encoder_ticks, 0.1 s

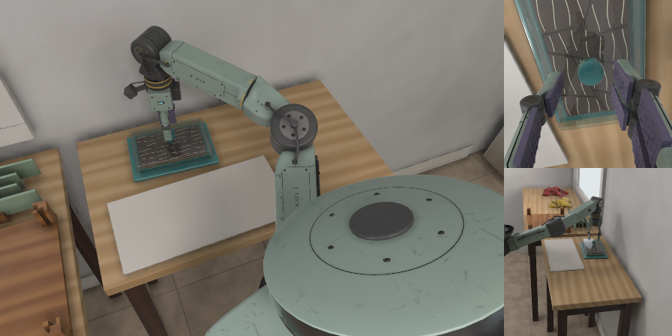R joints 43 116 -90 69 -65 99 -33, 812 -49 106, 0 0 -100, 88 -47 0, 50. Torso joints 582. Base. Camera 62 224 888, 51 -37 -78, -58 -82 2
2532,3370,1028,2838,1303,3177,1671,50,582,0,0,2048

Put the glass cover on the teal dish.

2545,3406,1070,2830,1326,3227,1675,60,582,0,0,2048
